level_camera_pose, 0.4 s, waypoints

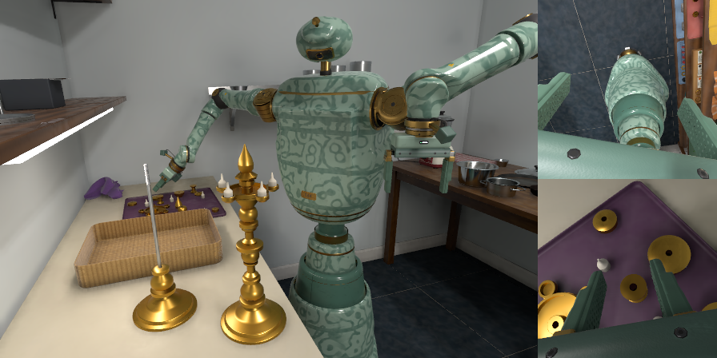R -506 440 1410, -70 71 8, 11 0 99, 45. L 324 239 711, 0 100 1, -99 0 11, 110. Base. Camera 523, -1 28 96, 100 3 0
R373610603430571508511500599045 L581560428500600501401500511110 B500500500

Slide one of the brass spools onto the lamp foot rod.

R373621602430571507511500599045
